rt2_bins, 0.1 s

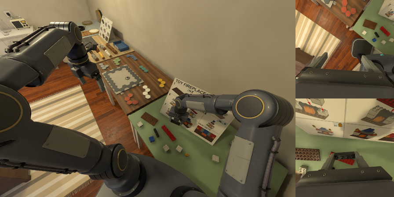R 456 18 87, 0 0 -100, -4 -100 0, 62. L 286 439 401, 0 0 -100, 0 -100 0, 110. Base. Camera 42 34 764, 59 27 -76, 42 -91 0

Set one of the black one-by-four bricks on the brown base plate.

0 129 147 128 127 129 125 134 128 128 128 128 128 128 0 128 128 128
